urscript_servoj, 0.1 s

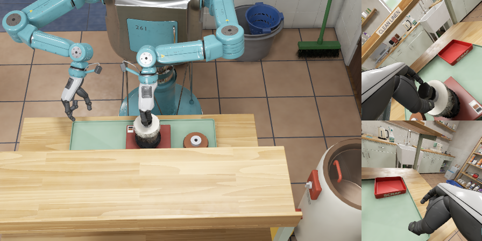R joints 79 59 -79 132 -145 89 -57, 505 -230 137, 29 31 -91, 73 -69 0, 37, tips 15 11 124, 15 83 125, 6 44 74. L joints 111 15 -98 99 63 -85 93, 540 17 191, 0 1 -100, -99 -12 0, 32, tips 15 -14 124, 15 -79 125, 7 -43 72. Torso joints 262. Base. Camera 1506 192 1572, -57 -3 -82, -7 100 1
servoj([1.3781, 1.0272, -1.3701, 2.3058, -2.5391, 1.5540, -0.9877]) # right
rq_move(157) # right
set_thumb([0.015, 0.011, 0.124]) # right
set_index([0.015, 0.083, 0.125]) # right
set_middle([0.006, 0.044, 0.074]) # right
servoj([1.9353, 0.2573, -1.7135, 1.7285, 1.1011, -1.4782, 1.6317]) # left
rq_move(171) # left
set_thumb([0.015, -0.014, 0.124]) # left
set_index([0.015, -0.079, 0.125]) # left
set_middle([0.007, -0.043, 0.072]) # left
set_torso([0.262])
set_base([0.000, 0.000, 0.0000])

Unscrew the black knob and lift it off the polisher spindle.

servoj([1.3772, 1.0265, -1.3712, 2.3045, -2.5405, 1.5536, -0.9875]) # right
rq_move(155) # right
set_thumb([0.014, 0.011, 0.124]) # right
set_index([0.015, 0.082, 0.126]) # right
set_middle([0.006, 0.044, 0.075]) # right
servoj([1.8997, 0.4115, -1.6812, 1.7873, 1.1300, -1.1706, 1.1321]) # left
set_thumb([0.016, -0.014, 0.124]) # left
set_index([0.015, -0.078, 0.125]) # left
set_middle([0.007, -0.043, 0.073]) # left
set_base([0.000, 0.000, -0.0001])
